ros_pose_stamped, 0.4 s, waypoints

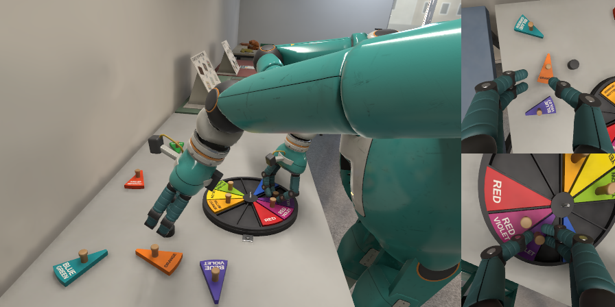R 299 11 43, 22 -3 -98, 67 -72 17, 13, tips 0 -16 144, 12 12 145, -12 16 147. L 510 279 141, 45 -9 -89, -18 -98 1, 32, tips 0 25 146, 12 -24 147, -12 -24 147. Base. Camera 377 701 460, 6 -91 -41, -99 -9 5
right_pose: {position: {x: 0.2990, y: 0.0112, z: 0.0429}, orientation: {x: 0.922, y: 0.371, z: 0.095, w: 0.056}}
right_gripper: {position: 0.0130}
right_thumb: {thumb_x: 0.0000, thumb_y: -0.0157, thumb_z: 0.1442}
right_index: {index_x: 0.0115, index_y: 0.0124, index_z: 0.1447}
right_middle: {middle_x: -0.0115, middle_y: 0.0164, middle_z: 0.1470}
left_pose: {position: {x: 0.5101, y: 0.2790, z: 0.1413}, orientation: {x: 0.968, y: -0.086, z: 0.234, w: 0.025}}
left_gripper: {position: 0.0318}
left_thumb: {thumb_x: 0.0000, thumb_y: 0.0250, thumb_z: 0.1455}
left_index: {index_x: 0.0115, index_y: -0.0240, index_z: 0.1465}
left_middle: {middle_x: -0.0115, middle_y: -0.0238, middle_z: 0.1466}
base: {forward: 0.0000, left: 0.0000, turn_left: 0.000}

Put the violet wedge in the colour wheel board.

right_pose: {position: {x: 0.2985, y: 0.0114, z: 0.0439}, orientation: {x: 0.922, y: 0.371, z: 0.095, w: 0.056}}
right_gripper: {position: 0.0404}
right_thumb: {thumb_x: 0.0000, thumb_y: -0.0342, thumb_z: 0.1460}
right_index: {index_x: 0.0115, index_y: 0.0229, index_z: 0.1465}
right_middle: {middle_x: -0.0115, middle_y: 0.0242, middle_z: 0.1471}
left_pose: {position: {x: 0.5103, y: 0.2790, z: 0.1412}, orientation: {x: 0.968, y: -0.086, z: 0.234, w: 0.025}}
left_gripper: {position: 0.0320}
left_thumb: {thumb_x: 0.0000, thumb_y: 0.0257, thumb_z: 0.1455}
left_index: {index_x: 0.0115, index_y: -0.0232, index_z: 0.1466}
left_middle: {middle_x: -0.0115, middle_y: -0.0241, middle_z: 0.1471}
base: {forward: -0.0001, left: -0.0001, turn_left: 0.000}
